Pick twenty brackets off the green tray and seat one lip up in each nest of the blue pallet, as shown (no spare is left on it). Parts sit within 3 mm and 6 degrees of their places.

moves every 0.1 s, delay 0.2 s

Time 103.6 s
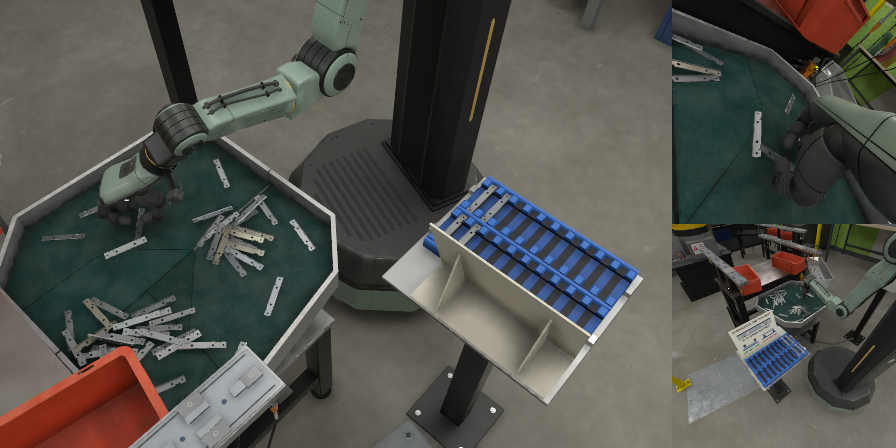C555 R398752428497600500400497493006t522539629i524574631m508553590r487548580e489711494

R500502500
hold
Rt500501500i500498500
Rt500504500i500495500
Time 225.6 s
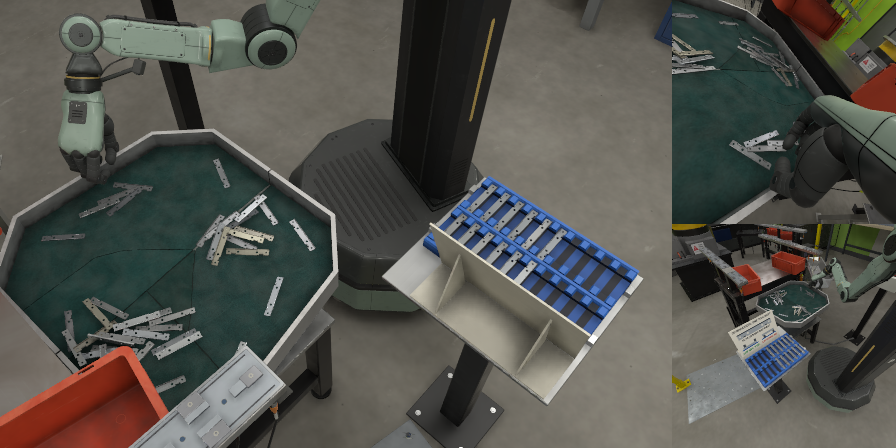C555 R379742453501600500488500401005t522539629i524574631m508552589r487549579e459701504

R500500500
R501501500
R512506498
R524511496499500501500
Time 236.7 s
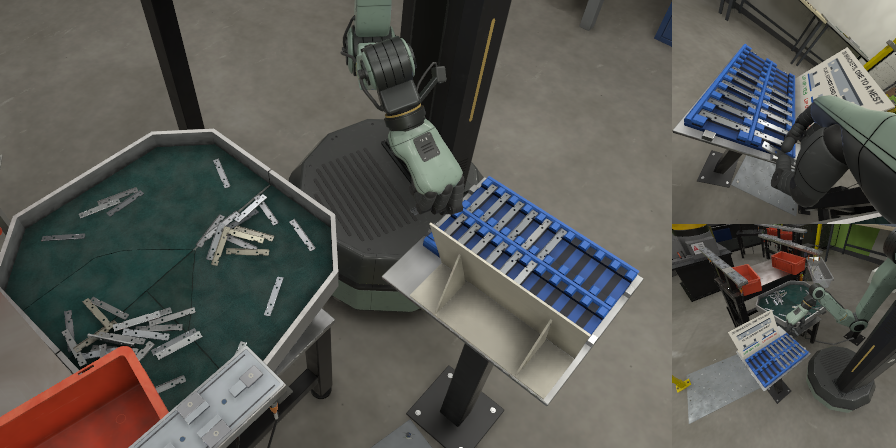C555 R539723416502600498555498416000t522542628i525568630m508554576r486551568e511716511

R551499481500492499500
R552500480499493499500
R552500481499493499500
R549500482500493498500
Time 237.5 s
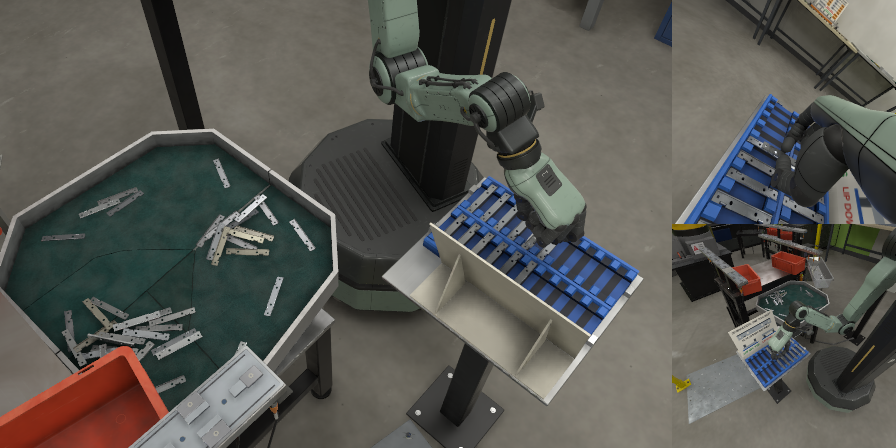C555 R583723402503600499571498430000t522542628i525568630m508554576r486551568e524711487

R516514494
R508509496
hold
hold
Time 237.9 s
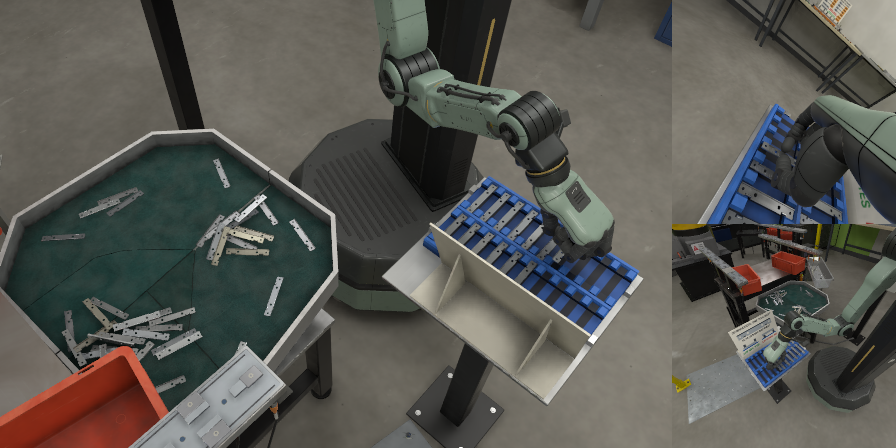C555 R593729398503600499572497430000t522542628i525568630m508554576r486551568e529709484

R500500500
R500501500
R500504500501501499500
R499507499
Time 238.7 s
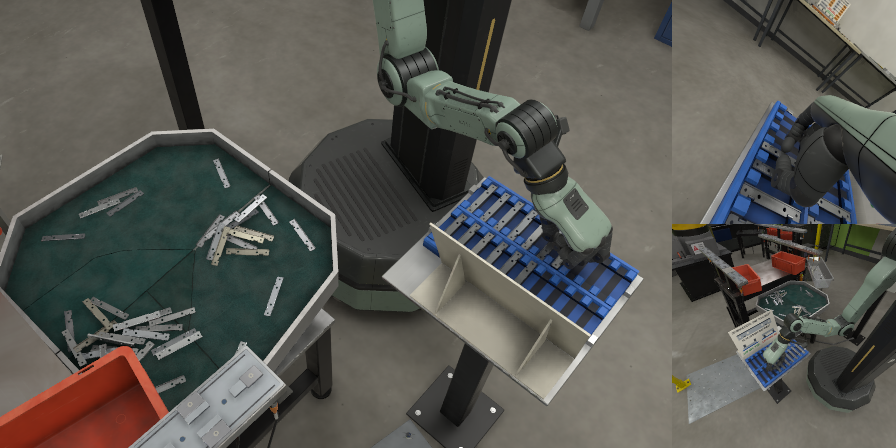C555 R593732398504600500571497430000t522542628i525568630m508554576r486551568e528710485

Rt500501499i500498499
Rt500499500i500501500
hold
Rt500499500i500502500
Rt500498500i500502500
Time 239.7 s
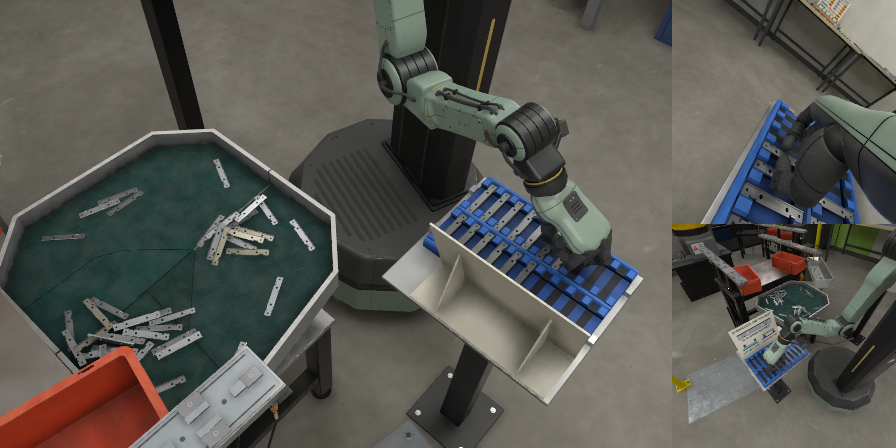C555 R593733398504600499571497430004t522539627i525572630m508554576r486551568e528710485

hold
Rt500497502
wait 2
R499496501
R498489501t500496502i499501500
R492482503500501502500t500499501i499502500m500499502r500499502
R483478506501501504500t500502499m500499506r500498506
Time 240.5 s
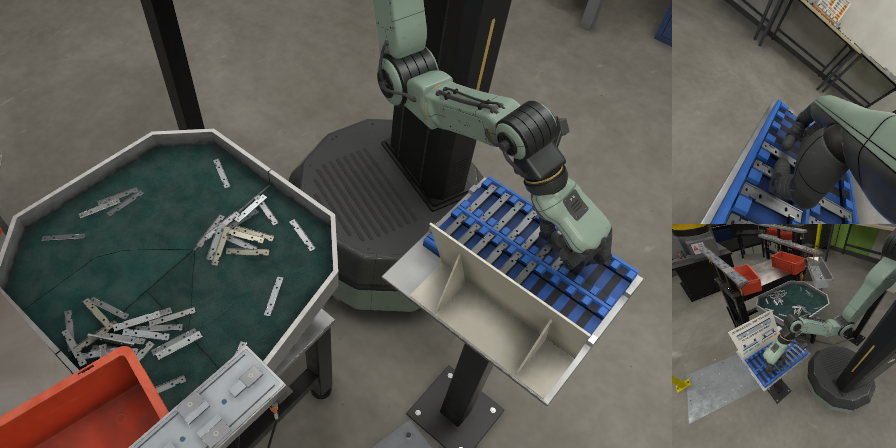C555 R593731398504600500571497430008t522536629i525572630m508554576r486551568e528710485

R470481511501502503500t500504499m500500507
R459487514500504501500m500500507r501499507
R453494517500507501500m500500507r501499506
R450498518501509501500m500500503r501499505
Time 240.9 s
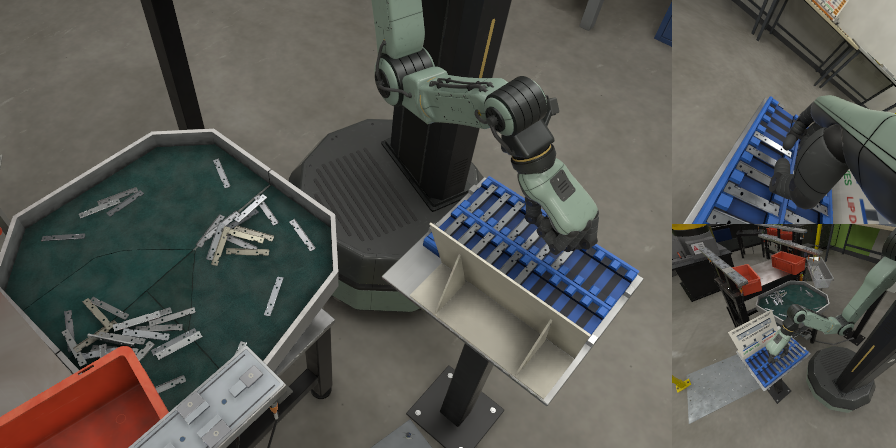C555 R580723402501600499568499427006t522538629i524574630m508554583r486549574e525711487

R449500518501510500500m500500503
R449501517501510500500m500500502
R449501516501511501500r500500501
R448501514500511501500m500500502
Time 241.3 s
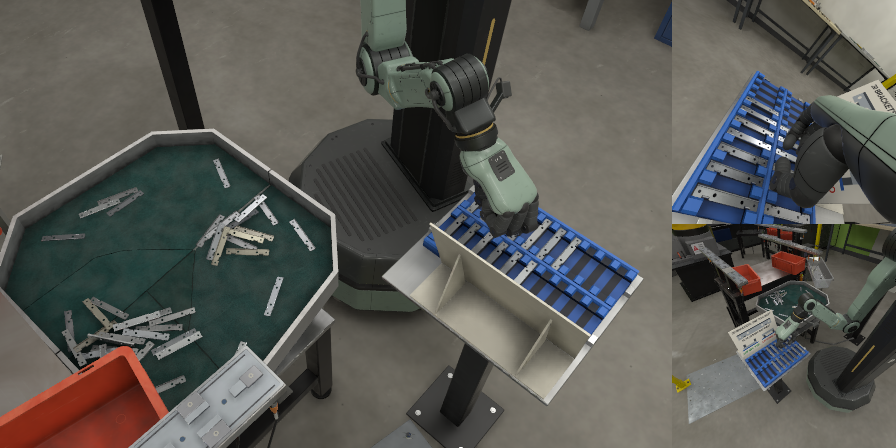C555 R558722410501600500557499418005t522539629i524574630m508553587r487548579e516715500

R447501511500511501500m500499501
R447501508501512501500
R447502505501513501500
R446502503501513502500
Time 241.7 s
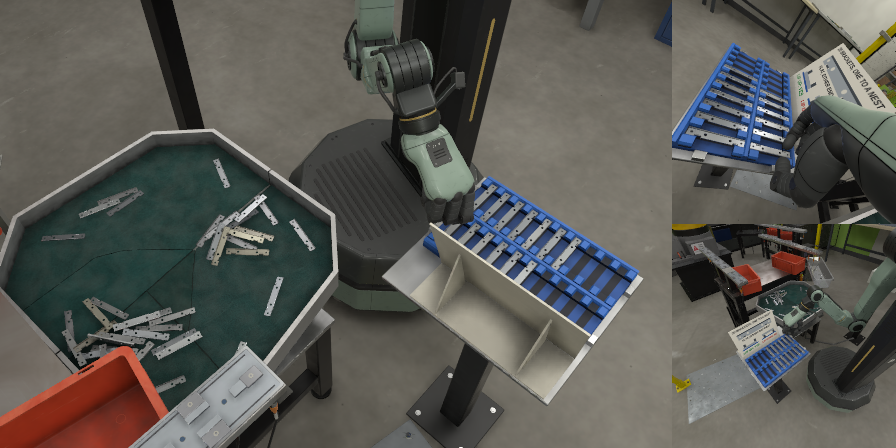C555 R537722414501600499544499410005t522539629i524574630m508553589r487548580e512716508

R446502500501513502500
R446502497500513501500
R446502494500513501500
R446502492500514501500
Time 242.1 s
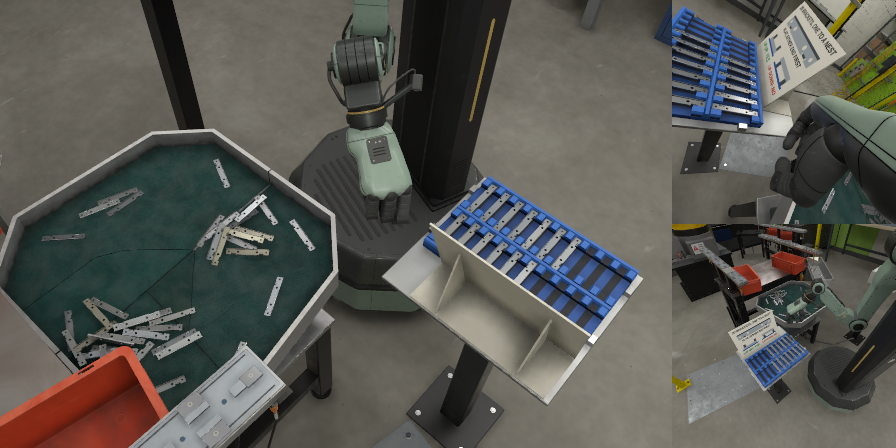C555 R514723415501600500525500403005t522539629i524574630m508552589r487548580e511716512

R447502490500514501500
R447502489500514501500
R447502489500514502500
R447502489500513502500
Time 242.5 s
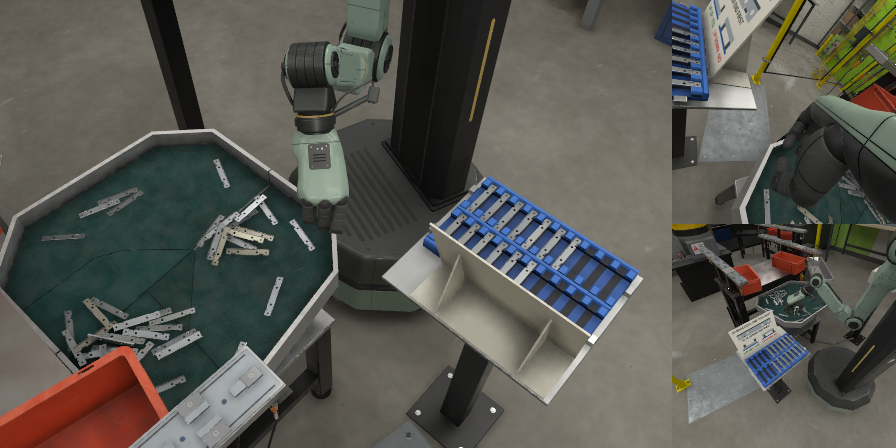C555 R490724411501600500505500400005t522539629i524574630m508552589r487548580e508716508

R447503488500513501500
R446503488500514501500
R446504489500514501500
R447505489500513501500
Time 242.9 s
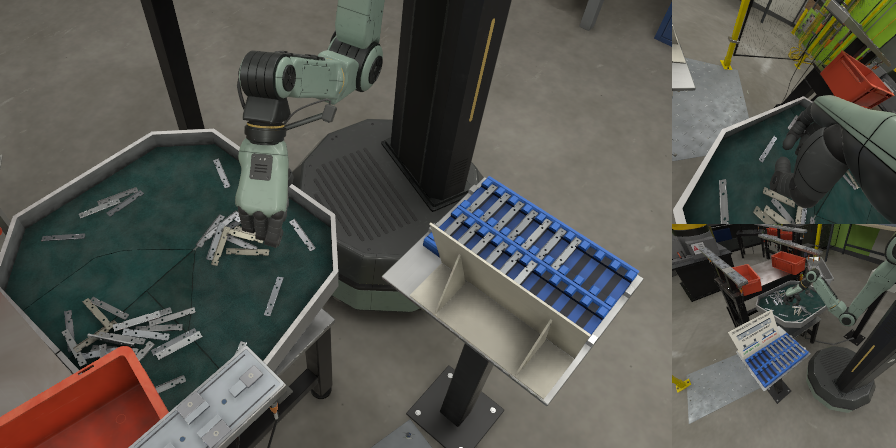C555 R466725405501600500484500401005t522539629i524574630m508552589r487548580e502714500

R448506489500513501500
R447507489499513501500
R447508489499513502500
R448509489500513502500
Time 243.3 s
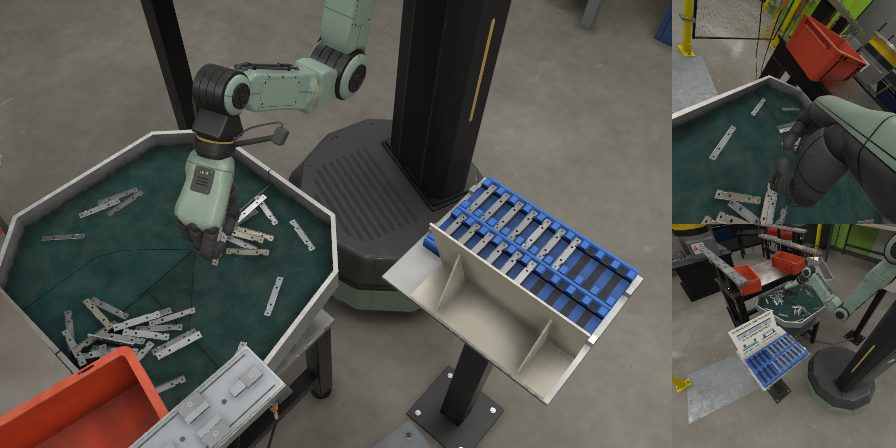C555 R443728400501600501465501406005t522539629i524574630m508552589r487548580e494712492

R448510489500512501500
R448511490499511501500
R448511490499511501500
R448511489499511501500
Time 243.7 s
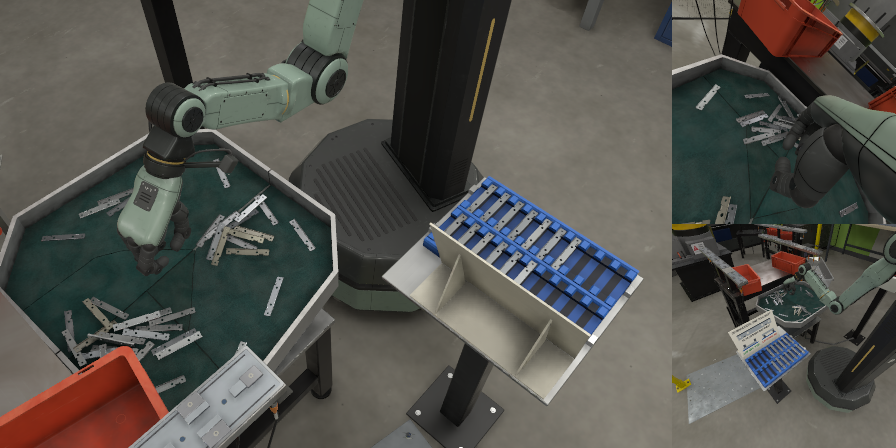C555 R420732395501600501448501414005t522539629i524574630m508552589r487548580e484707485

R449510489499510502500
R453510490500509502500
R458509492500507501500
R464507493499505501500
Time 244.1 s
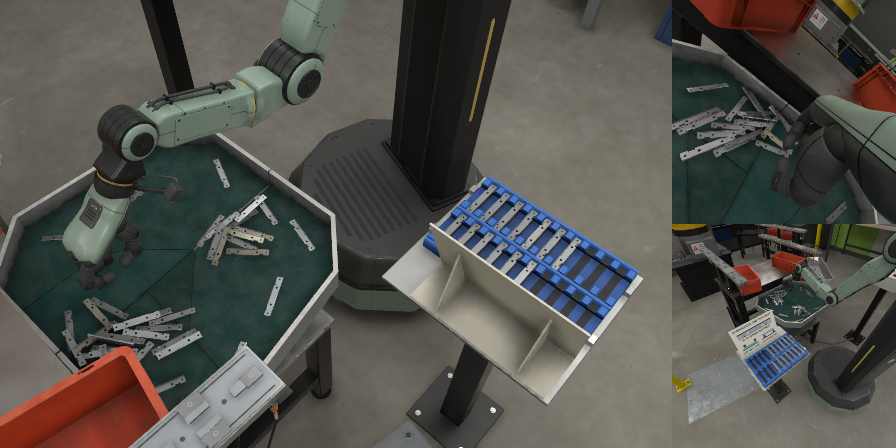C555 R395738390501600501435501424005t522539629i524574630m508552589r487548580e470698475

R471505494499503502500
R477504496
R487502497
hold
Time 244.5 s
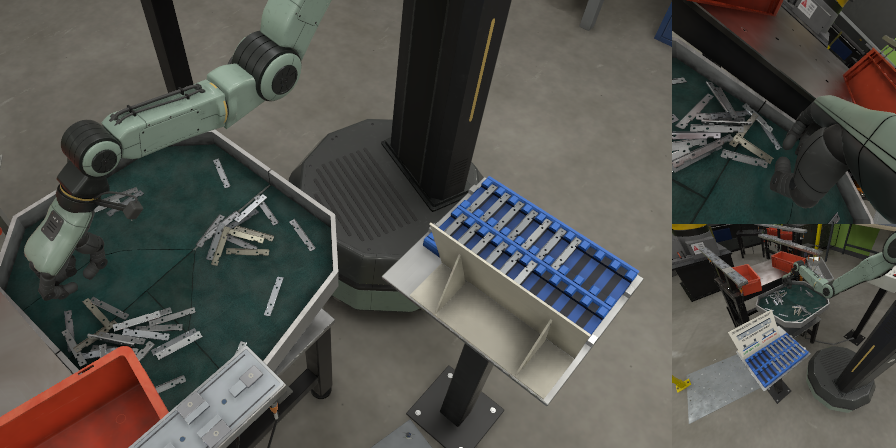C555 R383740387501600501431501427005t522539629i524574630m508552589r487548580e463692471

R500500500
hold
R501501499
R508506492
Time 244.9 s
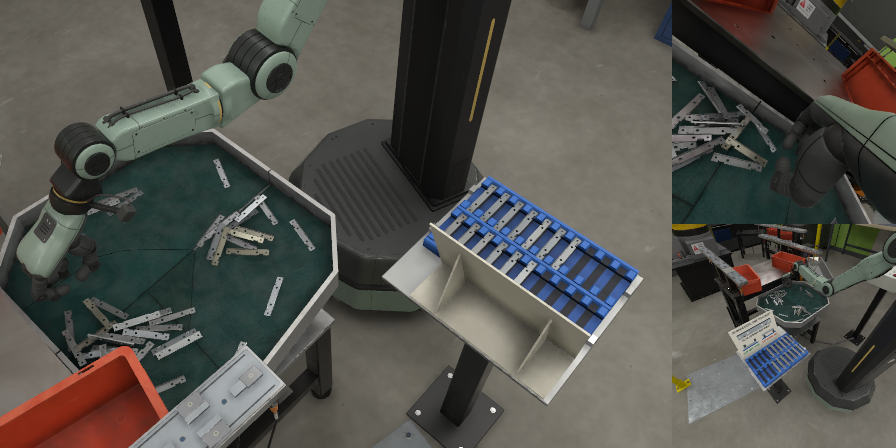C555 R381740387500600500431500427005t522539629i524574630m508552589r487548580e461690470

R515512485499500501500
R519515482
R519516482499500501500
R515516485498500501500
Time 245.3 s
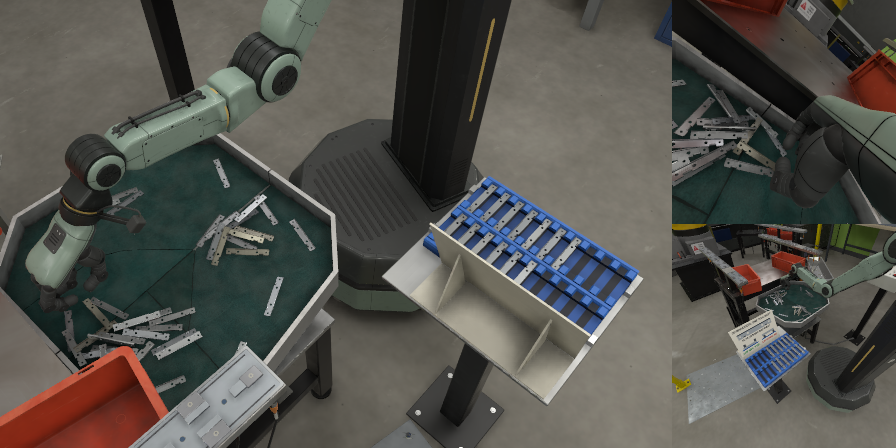C555 R386744382499600499431499428005t522539629i524574630m508552589r487548580e463691469

R510517490498500501500
R505515495
R502512499
R500506500
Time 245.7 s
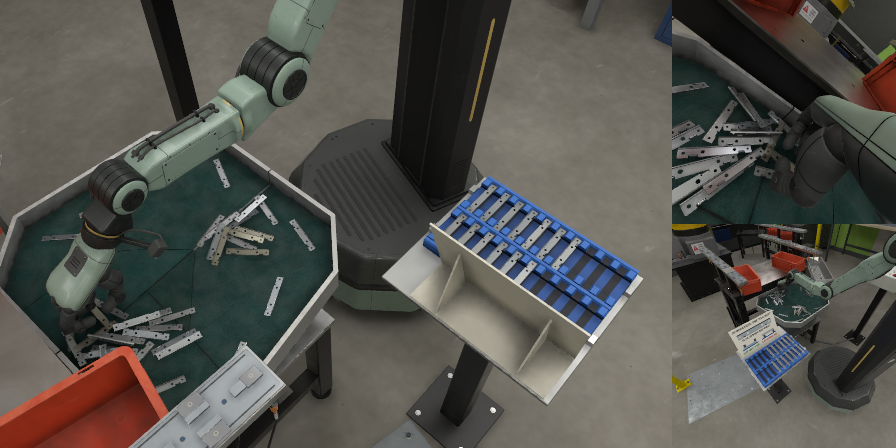C555 R391752376498600498431497428005t522539629i524574630m508552589r487548580e467692467

hold
R500500500
Rt500501500i500498500
Rt500504500i501495500
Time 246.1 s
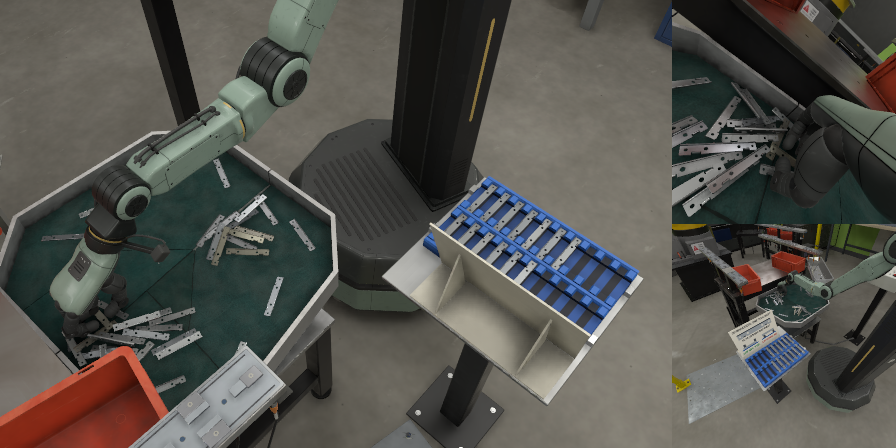C555 R392754376498600497431496428005t522539628i524574630m508552589r487548580e467692467

hold
Rt500504500i501495500
Rt500503500i500495500
Rt500499500i500499500
Rt500501498i500498498m500500499r500500499
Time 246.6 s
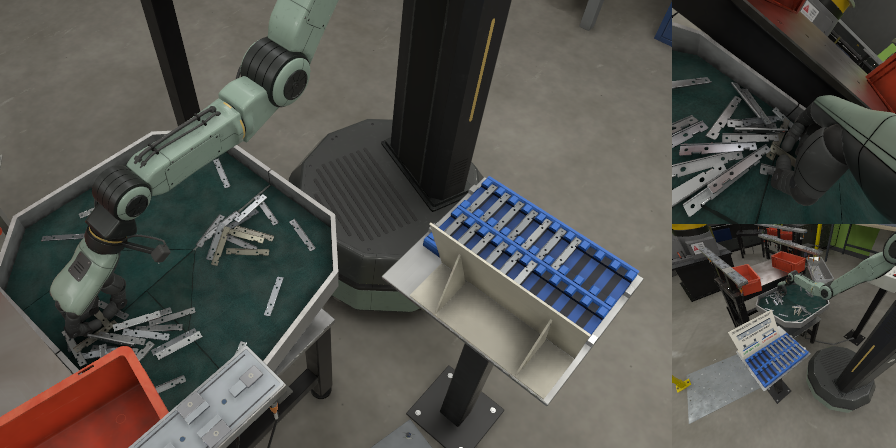C555 R392754376498600497431496428000t522543629i525569631m508552589r487548580e467692467

Rt501502498m500500497r500500497
Rt501504498i501496498m500500496r500500496
R499497500t501505498m500500496
R498495499m500500496r500500496
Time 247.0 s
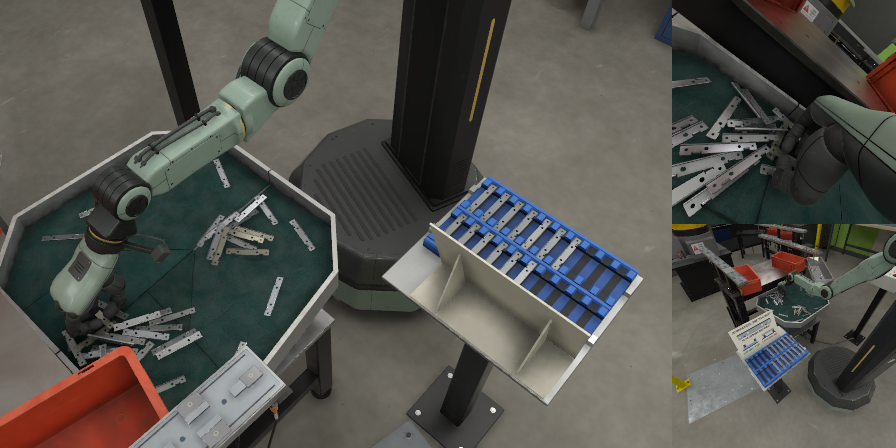C555 R392754376498600497431496428000t522543628i525567629m508552587r487548578e467692467

R497493499t500506497i500497499m500500496
R497492499i500496499m500500496r500500497
R497489499t500506497m500500496r500501497
R498486500m500500496r500501497
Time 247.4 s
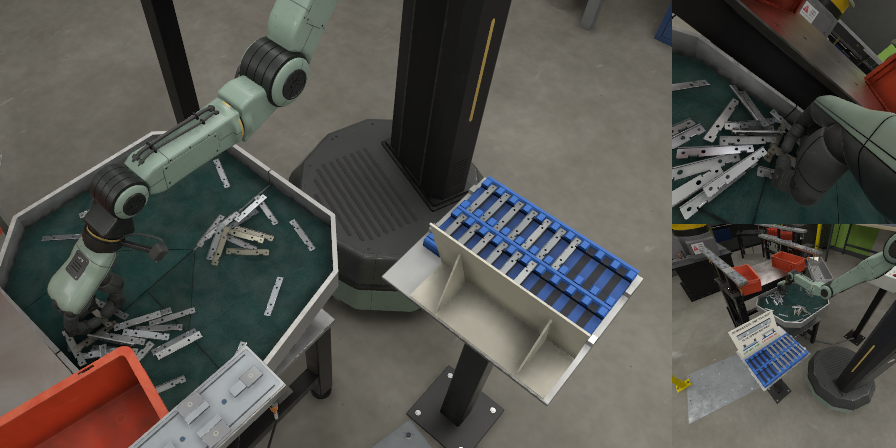C555 R391752376498600497431496428000t523543628i525566629m508552583r487548574e467692467

R499482500
R499481500t501507497m500501497r499501497
R499488500
hold
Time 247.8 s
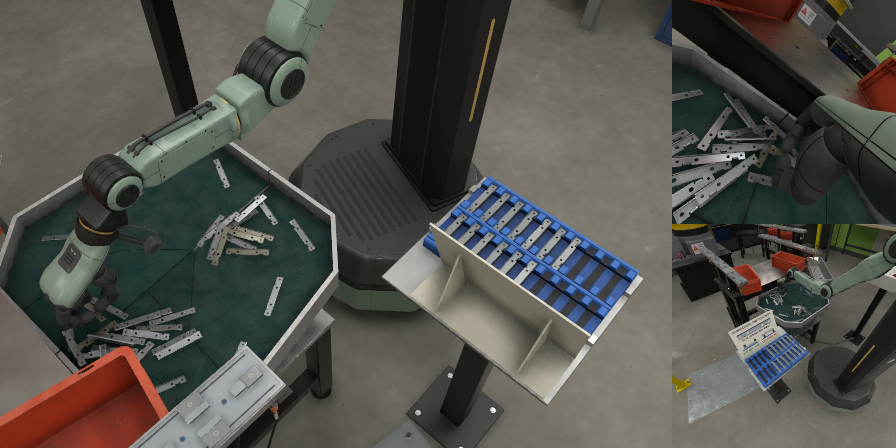C555 R390746376498600497431496428000t522543629i525565629m508552578r487549570e466691467

R500500500t501507496m500501499r500502499
hold
R502500501
R509501507
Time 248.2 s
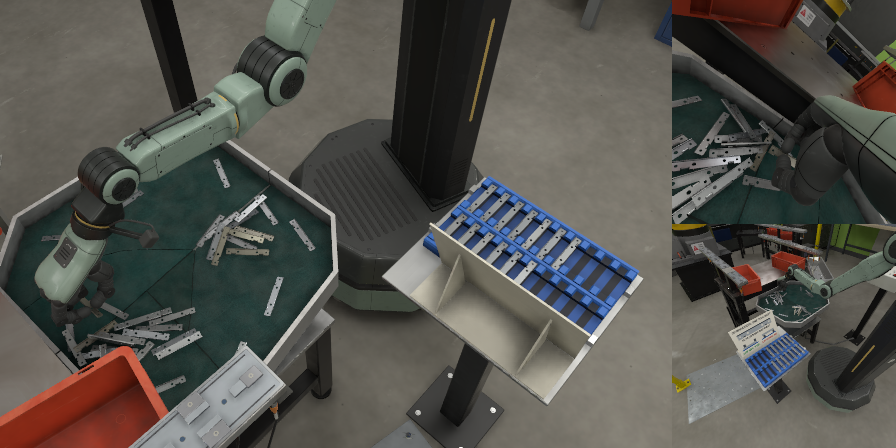C555 R390743376498600497431496428000t522543629i525565629m508554576r486551568e466691466

R516503514i500498500
R522505519
R526507521
R527508520
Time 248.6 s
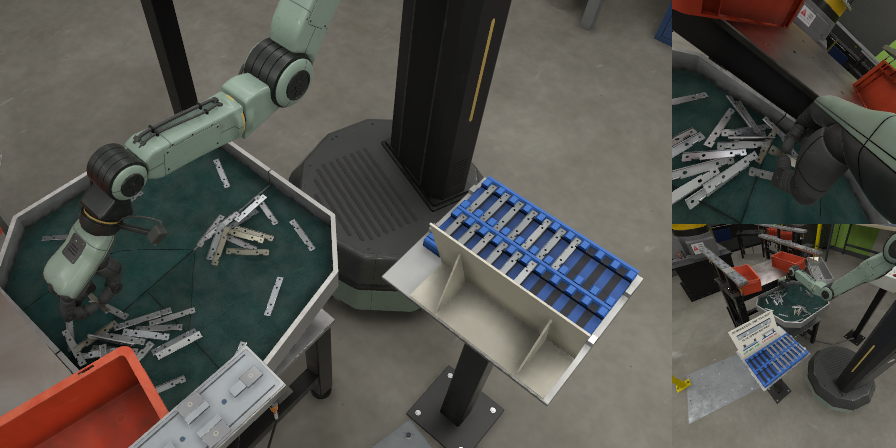C555 R394743379498600497431496428000t522543629i525565629m508554575r486552568e469695470

R525510516
R519512507
R513513498
R506514496
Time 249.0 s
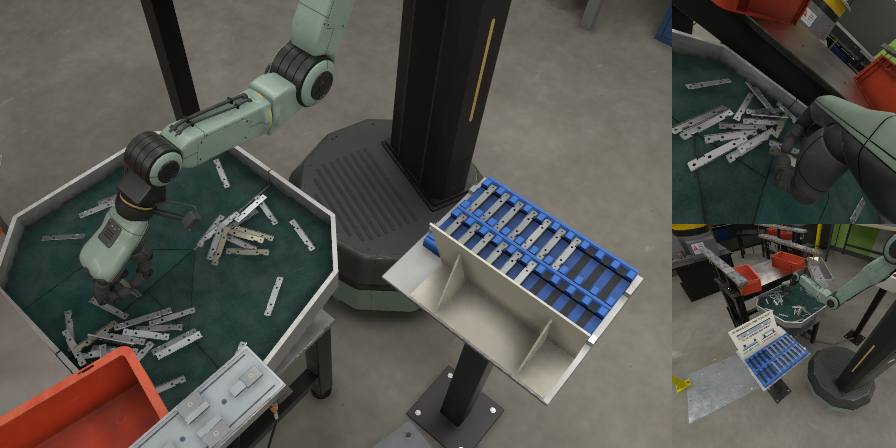C555 R405747388497600497431496428000t522543629i525565629m508554575r486552568e479704479

R502514499
R501510500
R500507500t501506496i500498500
Rt500502499i500499500
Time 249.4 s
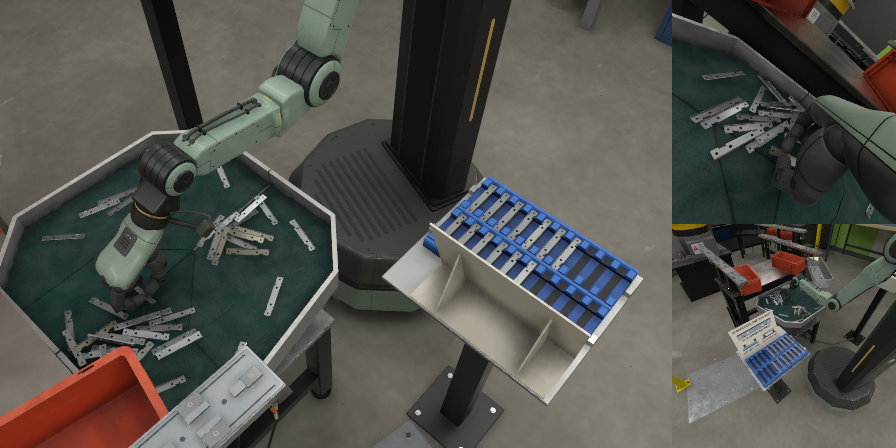C555 R408753387498600497431496428000t522543629i525565629m508554575r486552568e481705480

R500501500t500499500i500501500
hold
Rt500499500i500501500
Rt500498500i500501500
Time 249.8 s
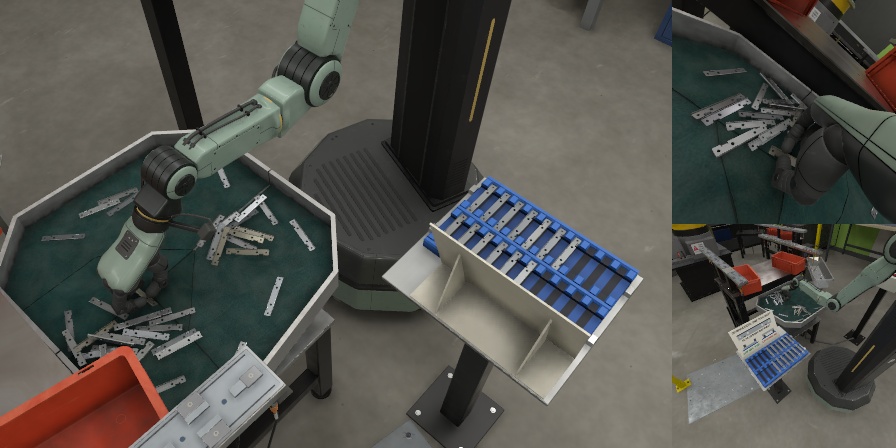C555 R408755387498600497431496428000t522543629i525566630m508554575r486552568e481705480

Rt500496500i499503500
Rt501492500i499508500m500499504r500498503
Rm500498508r500497507
Rt500493501i499505501m500499510r500497508
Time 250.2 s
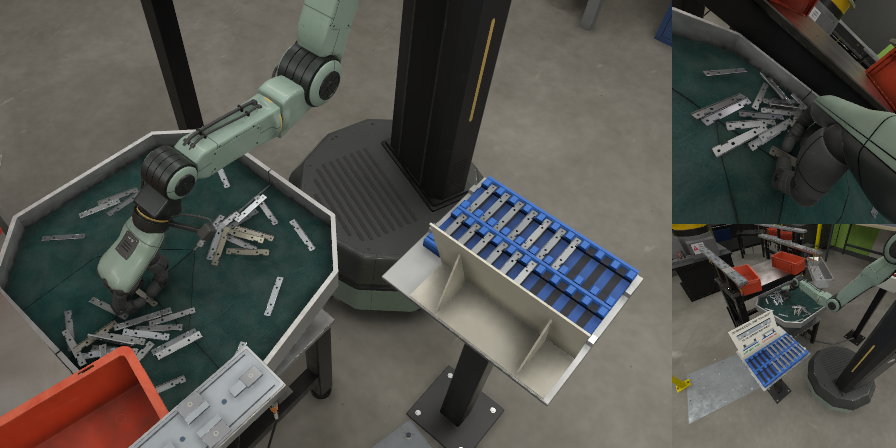C555 R408755387498600497431496428000t522541629i525568630m508554575r486552568e481705480

Rm500499508r500498507
R498500503m500500506r500499505
R496500505m499500504r500500504
R495501506t499500500
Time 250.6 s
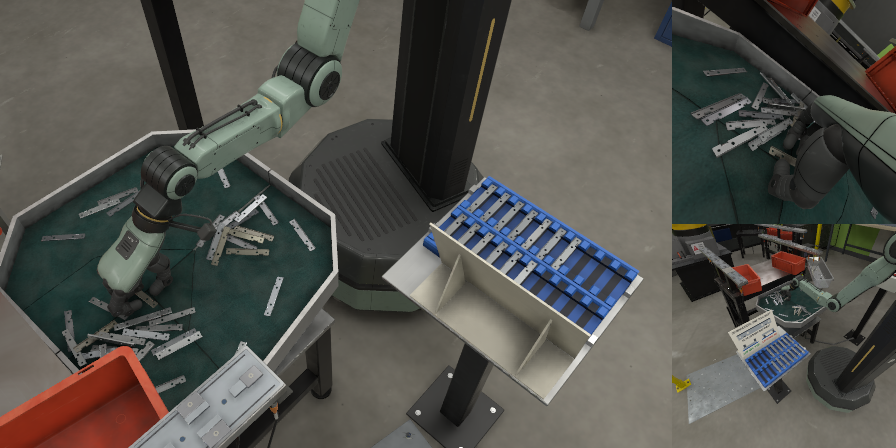C555 R408755387498600497431496428010t522534629i524575631m508552586r486548577e481705480

R496502505t500502499i501497499m500501500r500501500
R497502503t500505498i501495498m500500497r500500497
Rt500506498i501494498m500500496
Rm500500496r500500496
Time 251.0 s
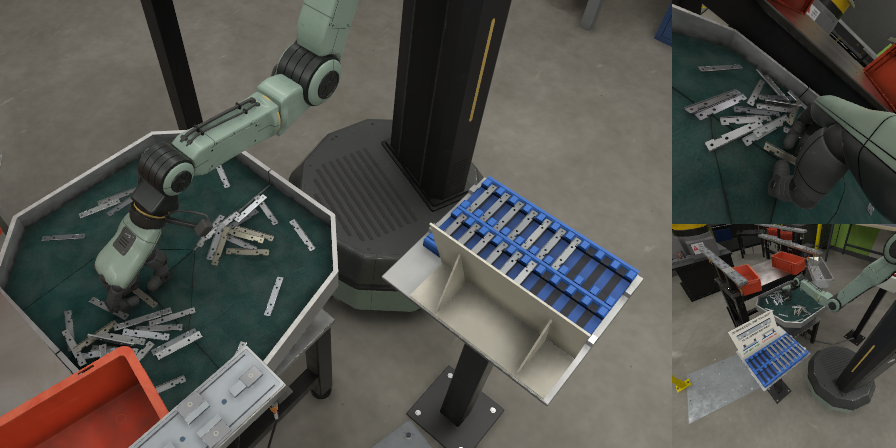C555 R407755389498600497431496428009t522535628i524574630m508552589r486549579e481705481

R500500500t500504500i500497499m500500496r500500497
Ri500497499m500500496r500500497
R500499500t500503500m500500496r500501497
R500497500t500503500i500497500m500500496r500501497
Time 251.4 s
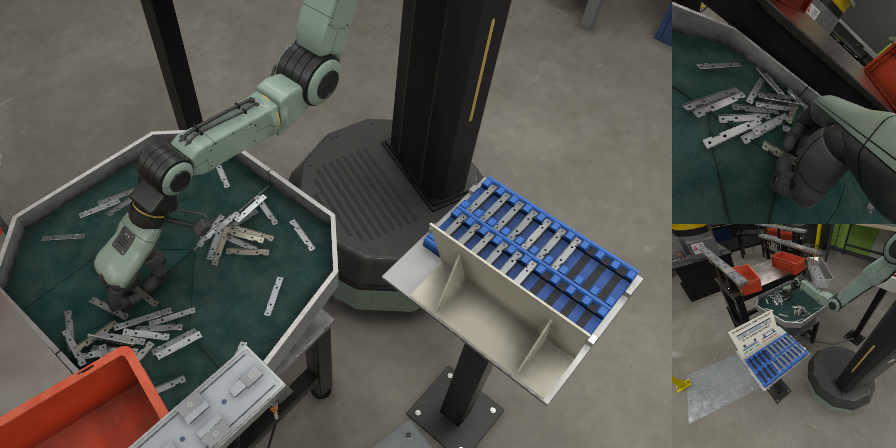C555 R406755390498600497431497428001t522540626i525569629m508552584r486549575e481705481

R500493500t500504499i500496500m500500496r500501497
R500489500m500500497r500501497
R500485500t501505498i501495498m500501497r500501497
R500481500t501506498
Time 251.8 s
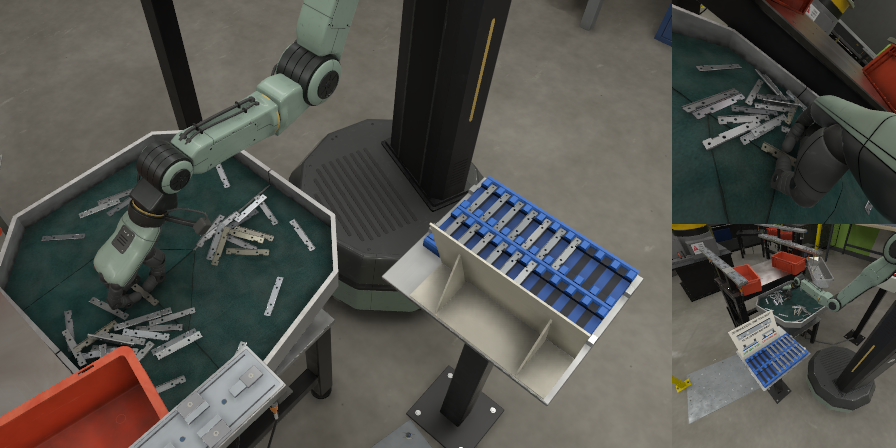C555 R406754390498600497431496428000t522541628i525568629m508553579r486550571e481705481

R500479500i501495498m500501499r500501498
R500486500i501494498
Rr500501499
hold
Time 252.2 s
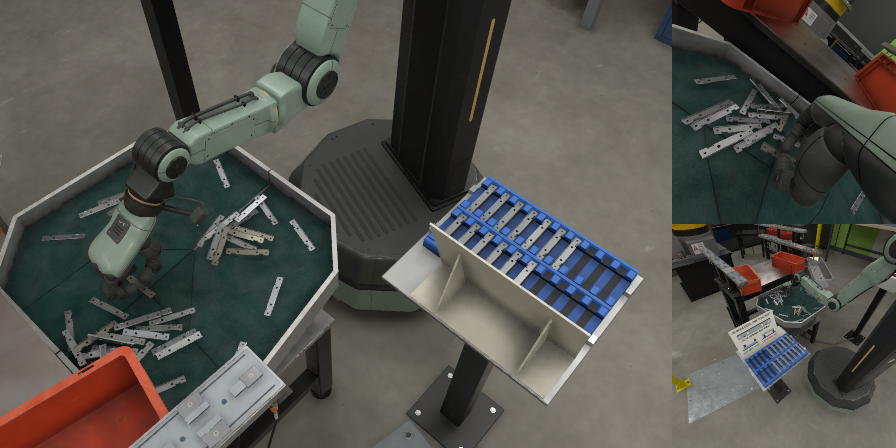C555 R406745390497600497431496428000t523542628i525568630m508554576r486551568e480705481

hold
R513496503
R527491507500499500500
R537488510500495500500
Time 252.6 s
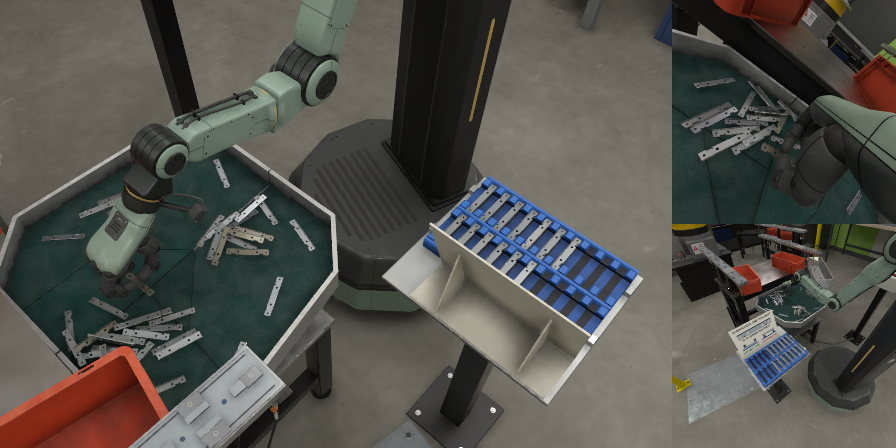C555 R406745390498600497431496428000t523541629i525567631m508554576r486552567e480704480

R542486511500492500500
R546486512501490500500
R548485512501489500500
R549484512501489499500
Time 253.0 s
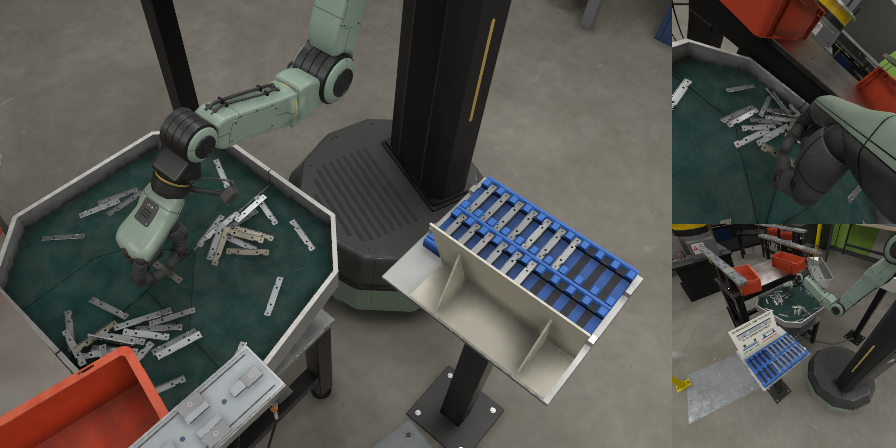C555 R424739395497600496437495422000t523541629i525567631m508554576r486552567e491710489

R549485513501488499500
R549486513500487499500
R550487513500486498500
R550489513501486499500
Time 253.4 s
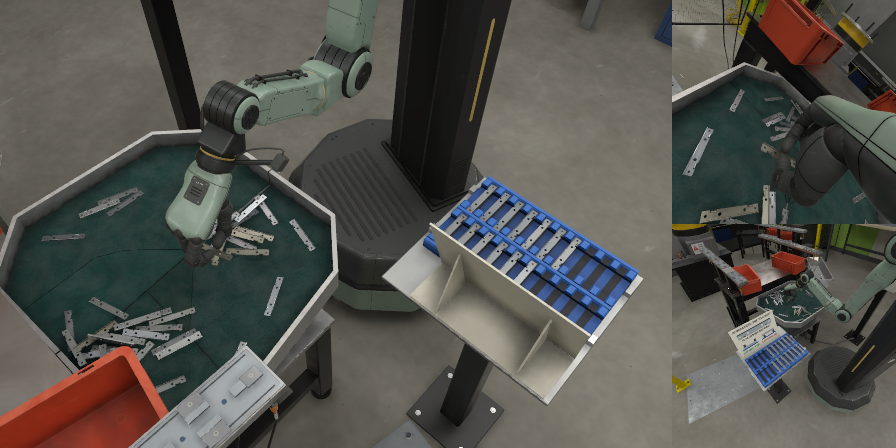C555 R443733400497600497450496414000t523541629i525567631m508554576r486552567e498713496

R550490513501486499500
R550491513501486499500
R550493513501486499500
R551495513501485499500
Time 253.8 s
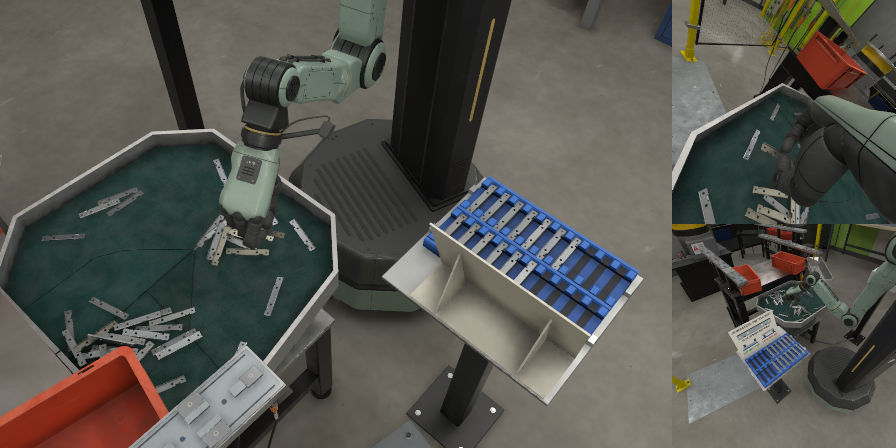C555 R465727406498600496469496405000t523541629i525567631m508554576r486552567e505715504

R551496513500485498500
R551497513500485498500
R551498513501485499500
R552498512501485499500
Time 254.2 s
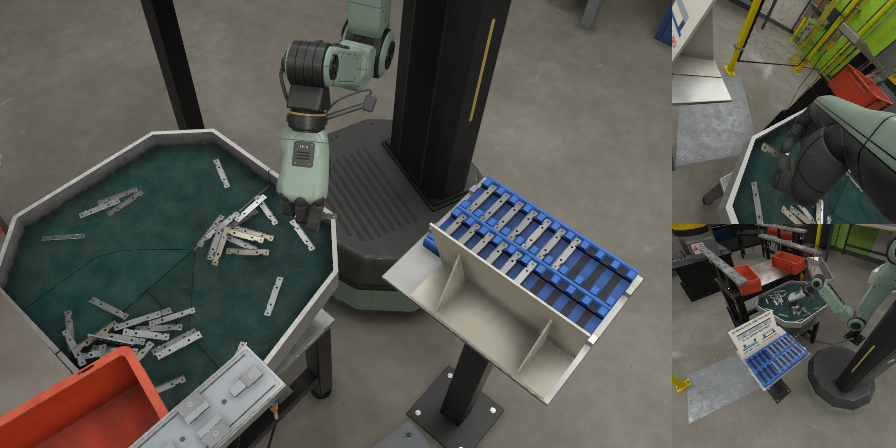C555 R488725412499600496490496401000t523541629i525567631m508554576r486552567e510716512

R552498510500485499500
R552498506500485499500
R553498502500485498500
R553498497500486498500
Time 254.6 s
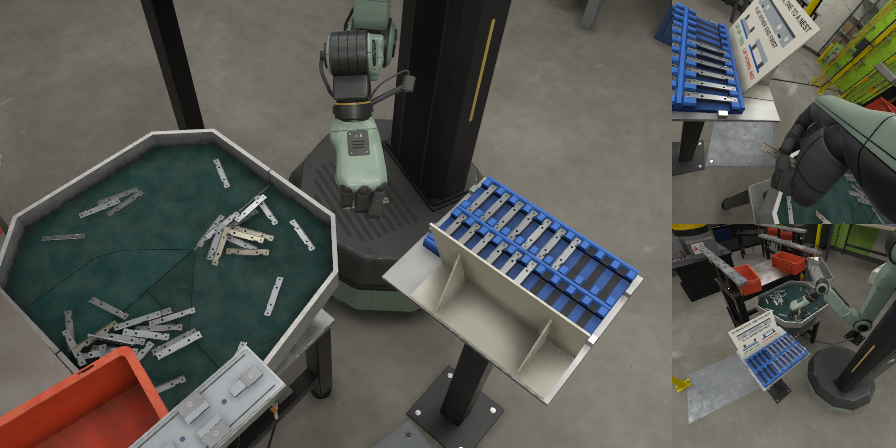C555 R510723418499600496513496401000t523541629i525567631m508554576r486552567e512716519

R553498492501486499500
R551498485501486499500
R548499479500487499500
R545500473500487499500
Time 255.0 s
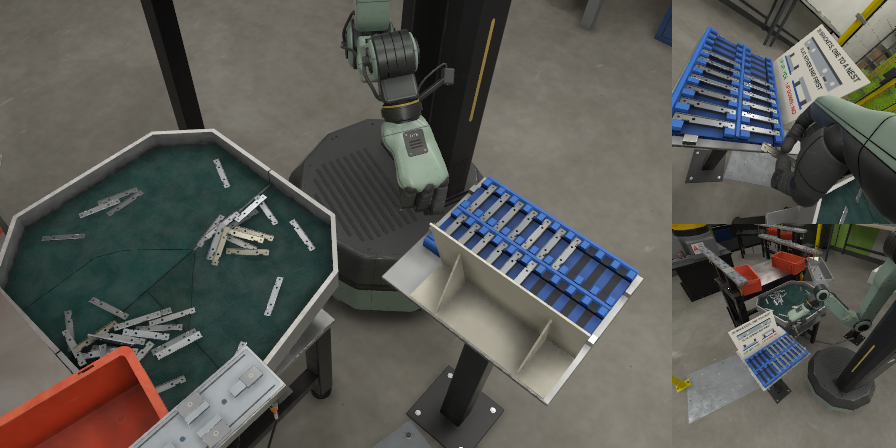C555 R534723417500600497534497406000t523541629i525567631m508554576r486552567e511716515

R543499468500487498500
R540499465499488498500
R538499463499489499500
R536500463499490499500
